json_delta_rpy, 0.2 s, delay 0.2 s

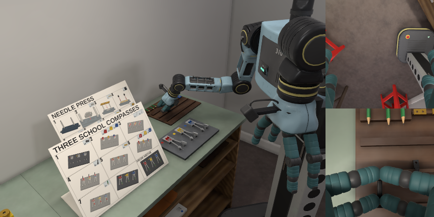R 435 -475 59, 32 -39 -86, -77 -64 0, 0, tips 19 -6 109, 19 7 108, -19 8 109, -19 -8 109. L 352 448 468, 0 0 -100, 0 -100 0, 112, tips 19 66 131, 19 -66 131, -19 -66 131, -19 66 131. Base. Camera 622 794 814, -12 -85 -51, -98 17 -5

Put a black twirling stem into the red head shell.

{"right": {"position": {"x": 8.9, "y": 45.6, "z": -0.3}, "rotation": {"roll": -0.1, "pitch": 0.1, "yaw": -0.2}}}
